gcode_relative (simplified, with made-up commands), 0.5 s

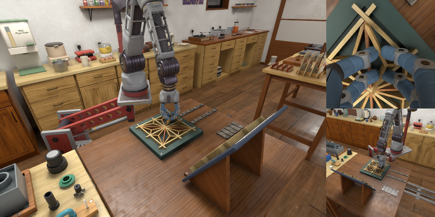R 475 -344 858, 4 3 -100, 97 -22 3, 1, tips 18 -9 146, 18 8 146, -18 8 146, -18 -9 146. Base. Camera 356 -1079 1335, 10 86 -50, 99 -13 -2

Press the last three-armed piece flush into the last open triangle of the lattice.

G91 G1 X0.2 Y-0.4 Z-4.1 A0.6 B-0.1 C-0.6 S0.0
M100 (thumb) 0.7 0.0 -1.1
M100 (index) -1.0 0.9 1.0
M100 (middle) -1.0 -0.4 -0.8
M100 (ring) -1.0 -0.5 0.2
